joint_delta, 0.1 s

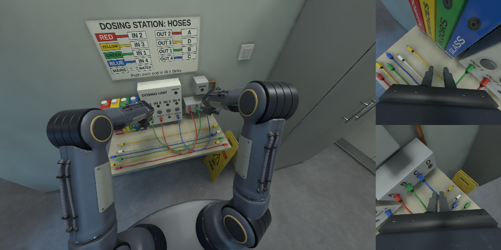R joints -19 32 -26 92 -42 32 65, 602 -310 180, 49 -29 -82, -61 -79 -8, 6. L joints -28 50 -15 79 -44 49 82, 625 133 131, 39 31 -87, 63 -78 0, 25. Torso joints 492. Base. Camera 51 -20 706, 66 -17 -73, -25 -97 0

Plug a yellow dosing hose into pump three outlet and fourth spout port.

R483501442514485494584494 L513495469505515517549500 B500500500
